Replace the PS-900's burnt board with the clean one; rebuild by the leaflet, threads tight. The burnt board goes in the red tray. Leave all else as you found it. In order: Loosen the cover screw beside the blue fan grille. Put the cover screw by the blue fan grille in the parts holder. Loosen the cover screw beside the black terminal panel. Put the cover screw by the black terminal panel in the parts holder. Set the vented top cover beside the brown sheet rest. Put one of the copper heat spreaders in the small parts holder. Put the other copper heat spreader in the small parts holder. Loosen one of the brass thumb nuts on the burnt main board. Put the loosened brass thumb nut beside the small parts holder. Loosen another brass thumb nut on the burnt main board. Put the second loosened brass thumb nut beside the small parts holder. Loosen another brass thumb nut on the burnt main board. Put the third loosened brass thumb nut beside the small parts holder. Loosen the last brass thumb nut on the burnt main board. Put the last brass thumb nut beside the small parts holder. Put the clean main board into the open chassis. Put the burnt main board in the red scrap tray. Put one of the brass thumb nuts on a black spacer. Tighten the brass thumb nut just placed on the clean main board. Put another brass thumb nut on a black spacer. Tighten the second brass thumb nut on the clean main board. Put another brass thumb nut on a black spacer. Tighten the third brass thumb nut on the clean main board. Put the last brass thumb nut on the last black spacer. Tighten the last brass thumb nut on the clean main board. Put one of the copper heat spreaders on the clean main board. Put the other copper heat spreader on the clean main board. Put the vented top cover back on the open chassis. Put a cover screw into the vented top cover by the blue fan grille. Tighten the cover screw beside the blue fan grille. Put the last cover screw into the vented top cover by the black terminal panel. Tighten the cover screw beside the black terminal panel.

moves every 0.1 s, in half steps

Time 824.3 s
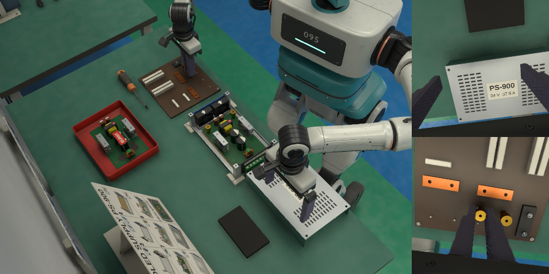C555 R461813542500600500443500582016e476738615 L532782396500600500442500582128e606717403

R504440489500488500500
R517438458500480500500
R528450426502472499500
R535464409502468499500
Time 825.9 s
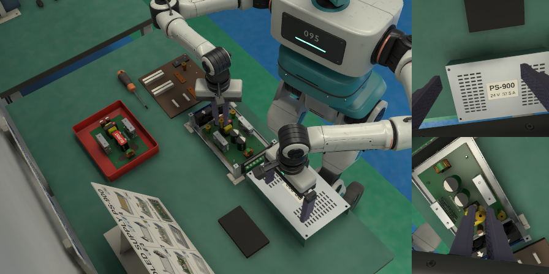C555 R490794470500600501400500509016e452737530 L532781396500600500442500582128e606716403

R535504402497468499500
R528520419498470501500
R521540440496474502500
R511550468496482500500
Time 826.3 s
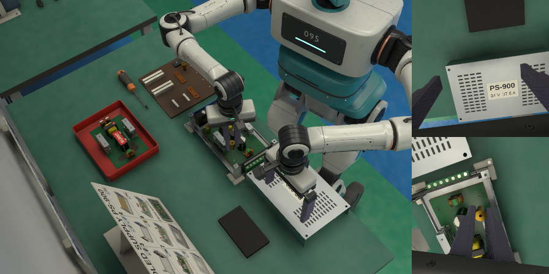C555 R498798450500600501401500484016e459739513 L532782395500600500442500582128e606716403

R502548490497490499500
R497530499
hold
hold
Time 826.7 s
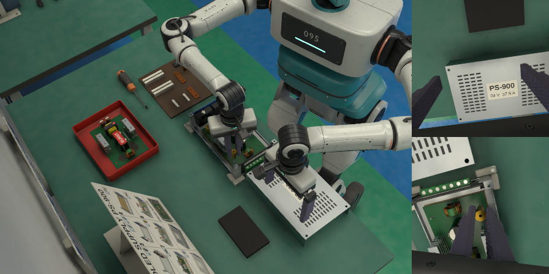C555 R498805448500600500402500479016e460742513 L532782396500600500442500582128e606716403

hold
R499512503
R497526504
R496530502
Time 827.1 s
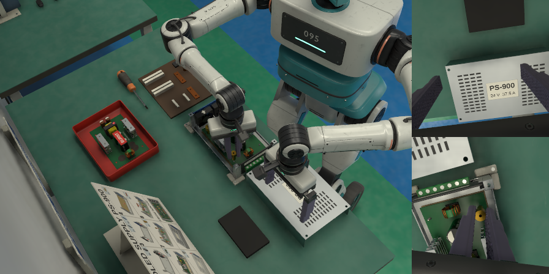C555 R498808449500600500402500479016e459743513 L532782396500600500442500582128e606716403

R500524500
R500516500
hold
hold
R498504501500548500500
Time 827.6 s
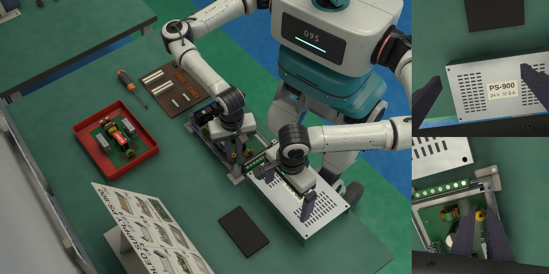C555 R498811449500600500402500479016e460745513 L532782396500600500442500582128e606716403

R499504503500596500500
R499504503500614500500
R498504501500616500500
R500504500500618500500
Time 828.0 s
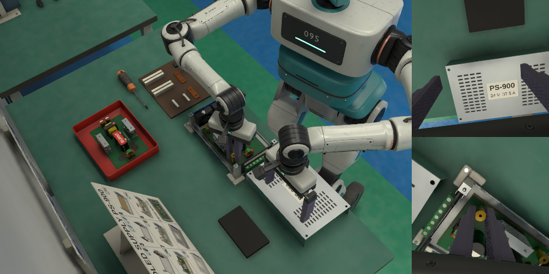C555 R498811448500600500416500554016e460746513 L532782396500600500442500582128e606716403

R500504500500618500500
R500504500500618500500e501500497
R500504500500618500500
R500504500500616500500
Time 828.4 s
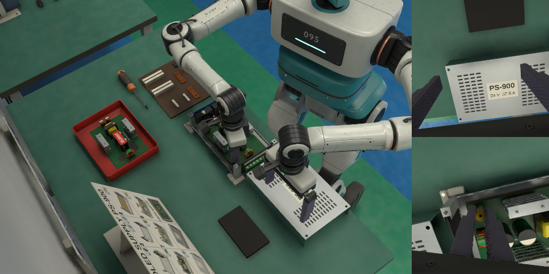C555 R498811448500600500488500599016e460746513 L532782396500600500442500582128e606717403

R500504500500616500500
R500502500500618500500
R500502500500618500500
R498502501500616500500
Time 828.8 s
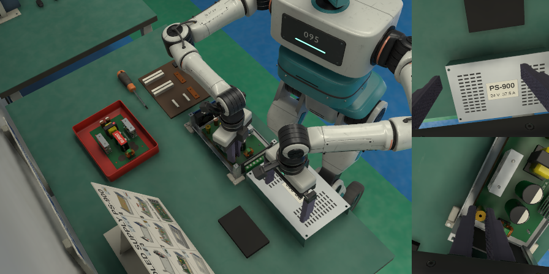C555 R498811448500600500560500580016e460748513 L532782396500600500442500582128e606717403

R498502501500616500500
R498502501500616500500
R498502501500616500500
R498502501500616500500
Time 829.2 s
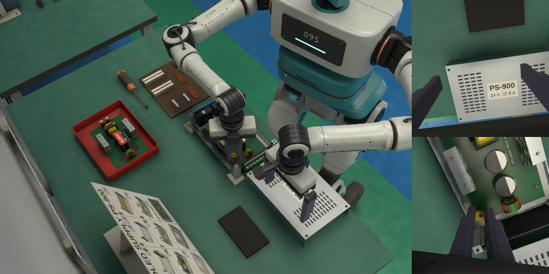C555 R498811448500600500600500494016e460749513 L532782396500600500442500582128e606717403

R498502501500616500500
R498502501500616500500
R498502501500616500500
R498502501500616500500
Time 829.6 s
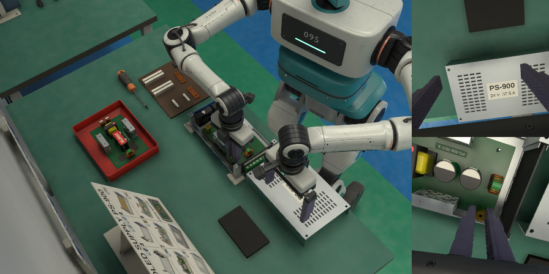C555 R498811448500600500560500420016e461751513 L532782396500600500442500582128e606717403

R498502501500616500500
R498502501500616500500
R498502501500616500500
R498500501500616500500
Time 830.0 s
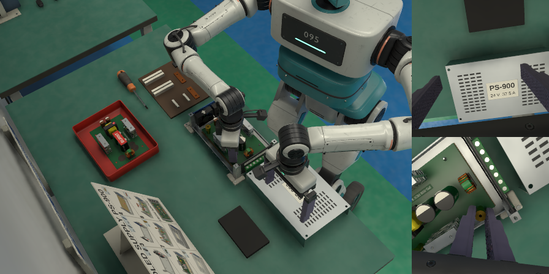C555 R498811448500600500477500403016e461754513 L532782396500600500442500582128e606717403

R498500501500600500510
R498500501500518500508
R498500501500428500500
R498500501500386500500
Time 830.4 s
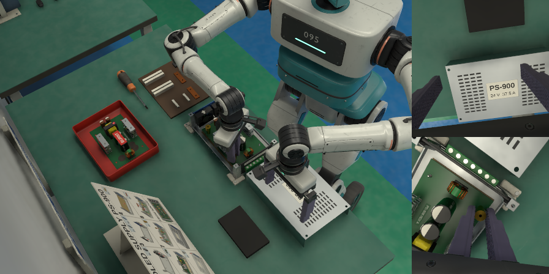C555 R498811449500600500462500408026e461754513 L532782396500600500442500582128e606717403

R500500500500380500500
R500500500500380500500
R500500500500380500500
R500500500500380500500
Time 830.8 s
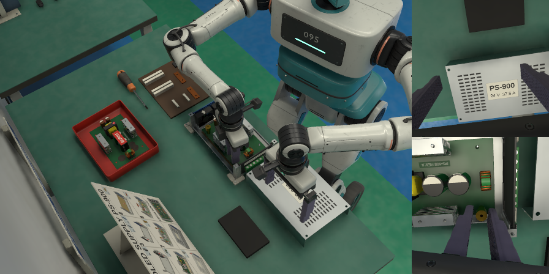C555 R498811449500600500549500413024e461752513 L532782396500600500442500582128e606717403

R502500499500382500500
R500500500500382500500
R500500500499380498500
R500500500499380498500
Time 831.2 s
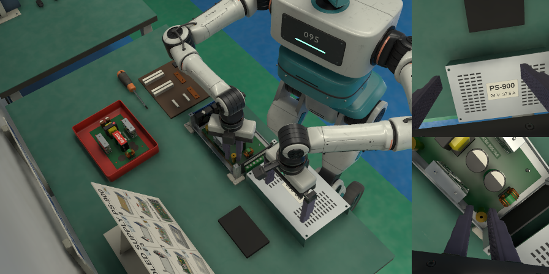C555 R498811449500600500596501473024e460750513 L532782396500600500442500582128e606717403

R500500500500382500500
R500500500500382500500
R502500499500380500500
R500500500500380500500
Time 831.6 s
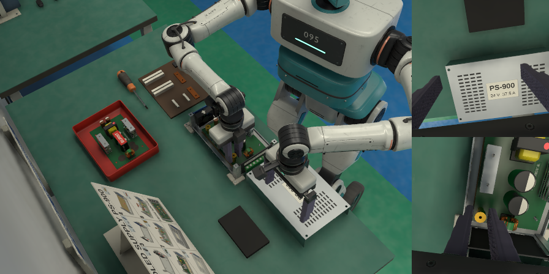C555 R498811449500600500581500559024e460748513 L532782396500600500442500582128e606717403

R500498500500382500500
R500500500500382500500
R500500500500380500500
R500500500502380499500
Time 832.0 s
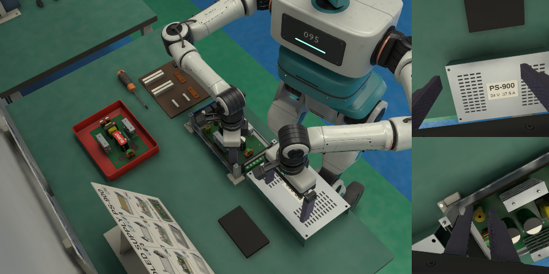C555 R498811449500600500493500600024e460747513 L532782396500600500442500582128e606717403

R500500500502382499500
R502500499500382500500
R500500500500380500500
R500500500500380500500
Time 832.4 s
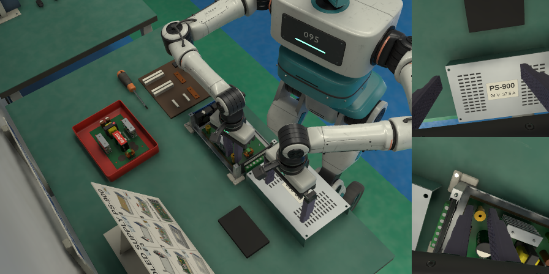C555 R498811449500600500418500557024e460746513 L532782396500600500442500582128e606717403

R500500500500382500500
R500500500500382500500
R500500500500388500476
R500500500500430500500
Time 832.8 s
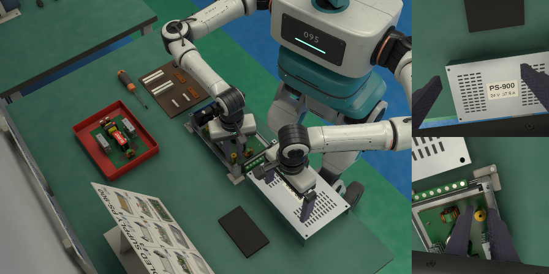C555 R498811449500600500404500473024e460745513 L532782396500600500442500582128e606717403

R500500500500474500500
hold
hold
hold
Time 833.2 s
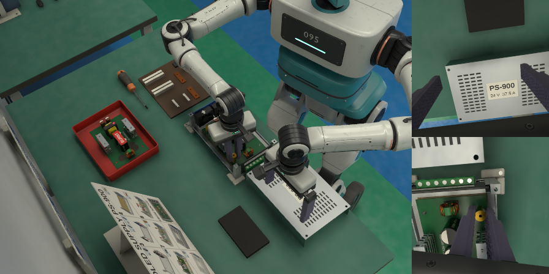C555 R498811449500600500407500462016e460745513 L532782396500600500442500582128e606717403

hold
hold
R500500500500550500500
R500500500500600500500
R500500500500618500500
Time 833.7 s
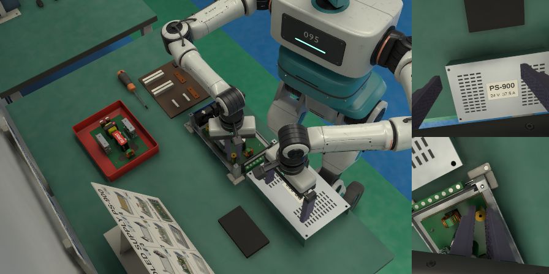C555 R498811449500600500400500509016e460745513 L532782396500600500442500582128e606717403

R499500498500620500500
R497500499500620500500
R497500499500620500500
R497500499500620500500
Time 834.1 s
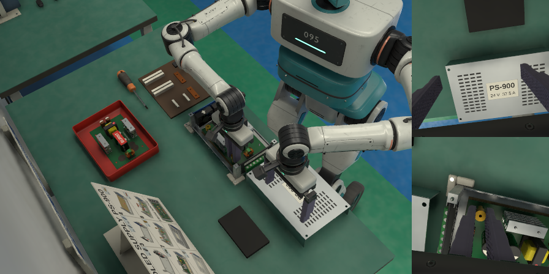C555 R498811448500600500436500577016e460746513 L532782396500600500442500582128e606717403

R497498499500618500500
R498498501500618500500
R498498501500620500500
R498498501500620500500
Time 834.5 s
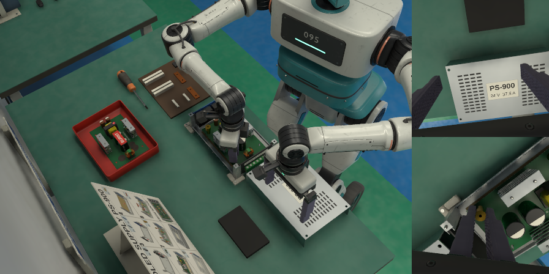C555 R498811448500600500531500595016e460748513 L532782395500600500442500582128e606717403

R496498502500620500500
R496498502500620500500
R496498502500620500500
R498498501500620500500
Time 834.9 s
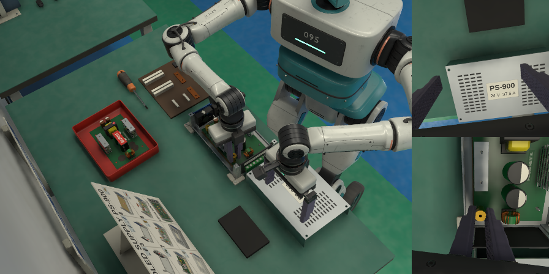C555 R498811448500600500594500534016e460749513 L532782395500600500442500582128e606717403

R499498503500620500500
R499498503502618499500e500500500
R499498503502618499500
R499498503500620500500
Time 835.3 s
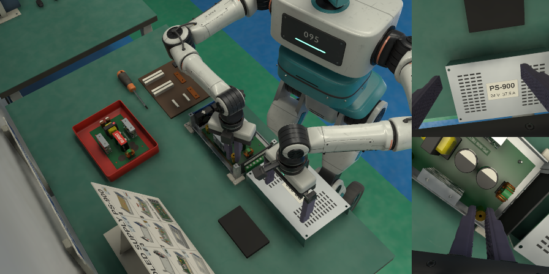C555 R498811448500600500585500448016e460750513 L532782396500600500442500582128e606717403

R499498503500620500500
R499498503502620499500
R501498502502618499500
R501498502500618500500
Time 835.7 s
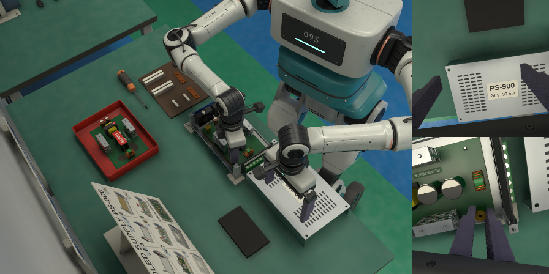C555 R498811448500600500512500401016e461752513 L532782396500600500442500582128e606717403

R501498502500620500500
R501498502500620500500
R500498500500602500510
R500498500500520500508
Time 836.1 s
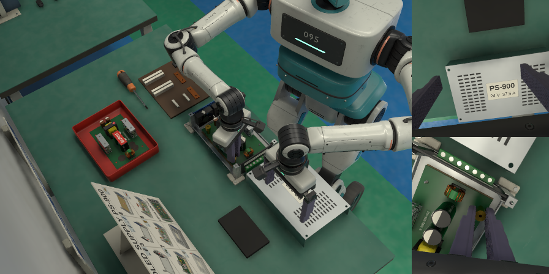C555 R498811448500600500442500418016e461755513 L532782396500600500442500582128e606717403

R500498500500430500500
R500498500500388500500
R500498500500382500500
R500498500500380500500
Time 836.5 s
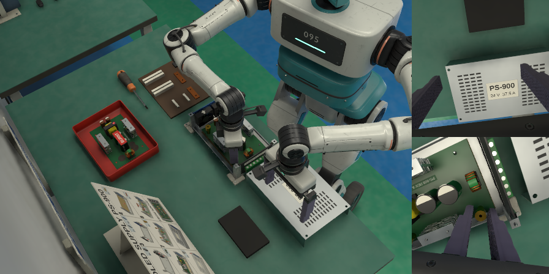C555 R498811448500600500517500401024e461753513 L532782396500600500442500582128e606717403

R500500500500380500500
R501502502500380500500
R500500500500382500500
R500500500500382500500
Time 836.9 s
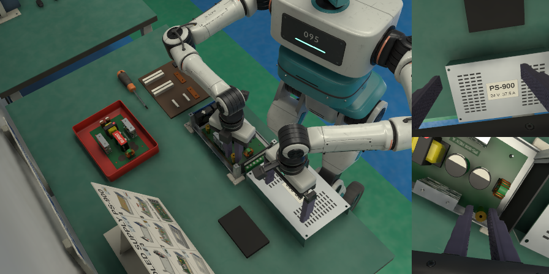C555 R498811448500600500588500452024e460750513 L532782396500600500442500582128e606717403

R500500500500380500500
R500500500500380500500
R500500500500382500500
R500500500500382500500
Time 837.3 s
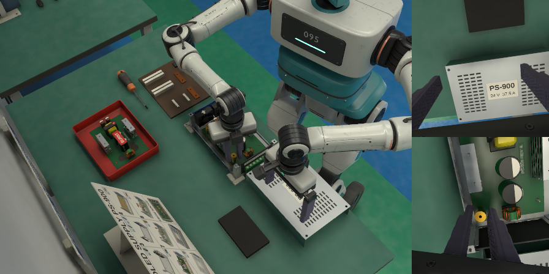C555 R498811449500600500592500539024e460749513 L532782396500600500442500582128e606717403

R500500500500380500500
R500500500500380500500
R500500500500382500500
R500500500502382499500
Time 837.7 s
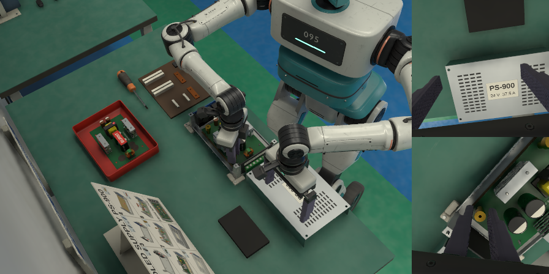C555 R498811449500600500527500596024e460747513 L532782396500600500442500582128e606717403

R500500500502380499500
R500498500500380500500
R500498500500382500500
R500500500500382500500
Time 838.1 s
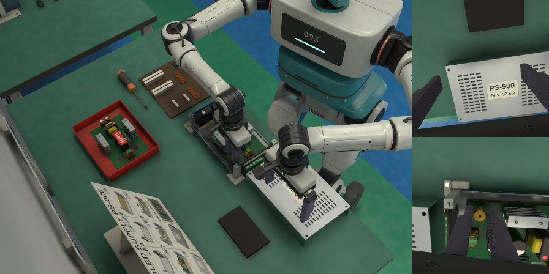C555 R498811449500600500441500581024e460746513 L532782396500600500442500582128e606717403

R500502500500380500500
R500500500500380500500
R500500500500382500500
R500500500500382500500
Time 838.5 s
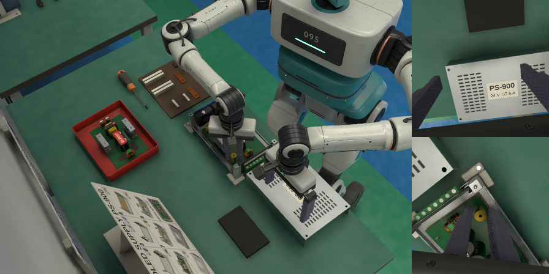C555 R498811449500600500400500505024e460745513 L532782396500600500442500582128e606717403

R498500501500388500476
R500500500500430500500
R500500500500474500500
hold
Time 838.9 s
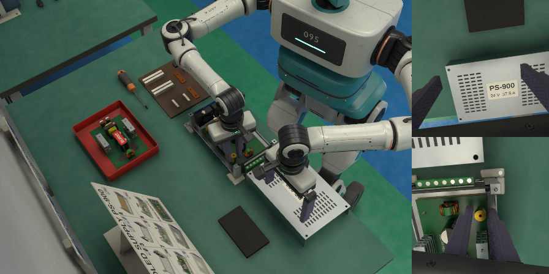C555 R498811449500600500408500462020e460744513 L532782396500600500442500582128e606717403

hold
hold
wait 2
R500500500500550500500
R500500500500600500500
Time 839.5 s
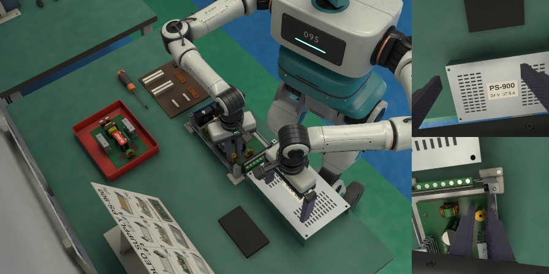C555 R498811449500600500403500476016e460745513 L532782396500600500442500582128e606717403

R499500498500618500500
R499498498500620500500
R497498499500620500500
R497498499500618500500
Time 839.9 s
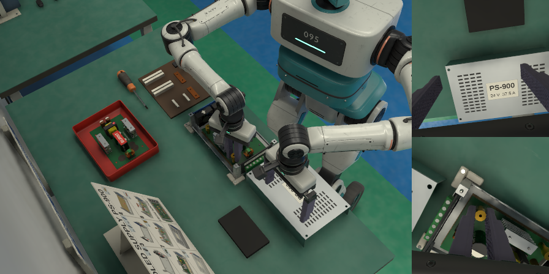C555 R498811449500600500421500561016e460746513 L532782396500600500442500582128e606717403

R497498499500620500500
R497498499500620500500
R497498499500620500500
R498498501500620500500
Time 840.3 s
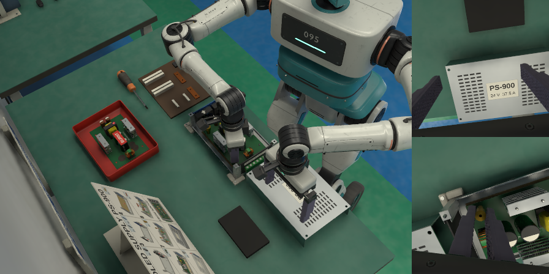C555 R498811448500600500498500600016e460747513 L532782396500600500442500582128e606717403

R498498501500620500500
R496498502500618500500
R496498502500618500500
R496498502500620500500
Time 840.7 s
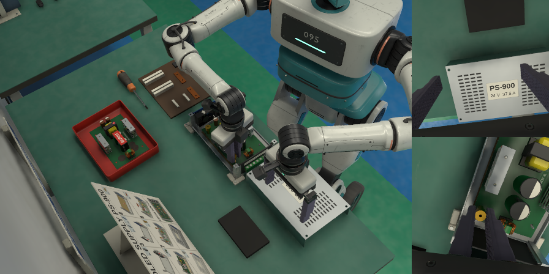C555 R498811448500600500577500564016e460749513 L532782395500600500442500582128e606717403

R499498503500620500500
R499498503500620500500
R499498503500620500500
R499498503500620500500
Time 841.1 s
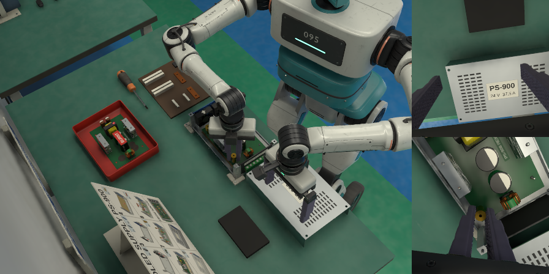C555 R498811448500600500598500479016e460750513 L532782395500600500442500582128e606717403

R499498503500618500500e500500500
R499498503500618500500
R499498503500620500500
R501498502500620500500
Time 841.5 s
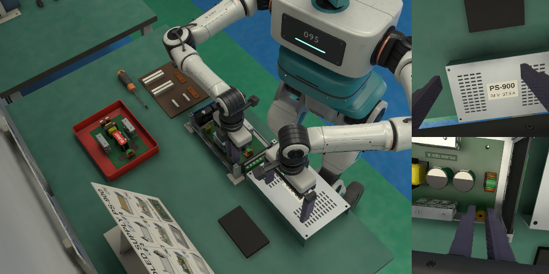C555 R498811448500600500544500410016e461751513 L532782395500600500442500582128e606717403

R501498502500620500500
R501498502500618500500
R501498502500618500500
R500498500500602500510
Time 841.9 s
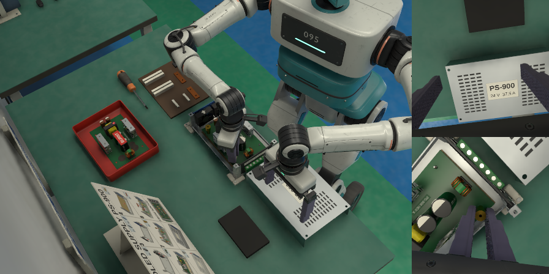C555 R498811448500600500458500409016e461754513 L532782396500600500442500582128e606717403

R500498500500520500508
R500498500500432500500
R500498500500388500500
R500500500500380500500
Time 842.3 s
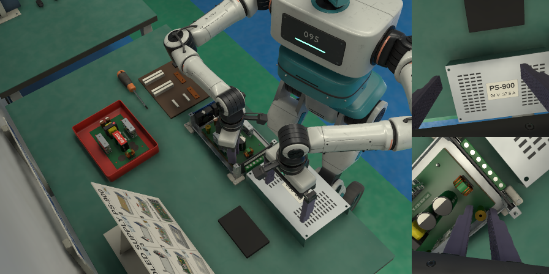C555 R498811449500600500484500401024e461753513 L532782396500600500442500582128e606717403

R500500500500380500500
R500500500500382500500
R500500500500382500500
R500500500500380500500
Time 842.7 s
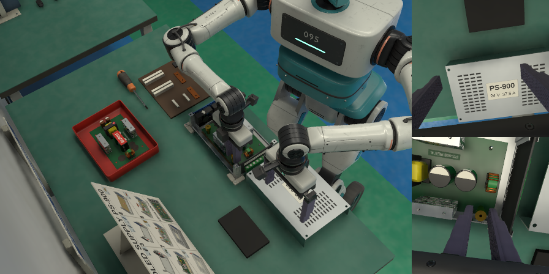C555 R498811448500600500567500426024e460751513 L532782396500600500442500582128e606717403

R500500500500380500500
R500500500499382498500
R500500500499382498500
R500500500500380500500
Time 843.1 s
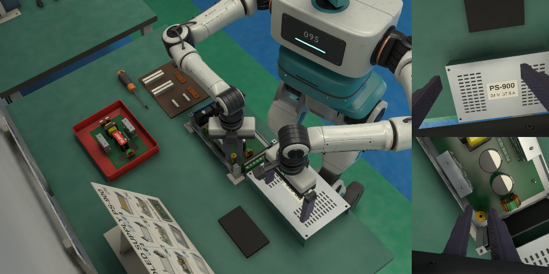C555 R498811448500600500600500506024e460749513 L532782396500600500442500582128e606717403

R500500500500380500500
R500500500500382500500
R500500500500382500500
R500500500500380500500
